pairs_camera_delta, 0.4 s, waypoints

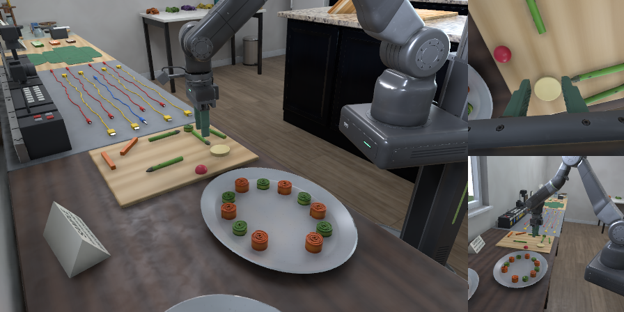R -83 -73 891, 2 88 48, -36 -44 82, 42. Camera 461, -2 -87 -49

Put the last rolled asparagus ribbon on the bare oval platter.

position x=-51 y=-57 z=+121 rotation rx=+1.0 ry=+22.2 rz=+12.6
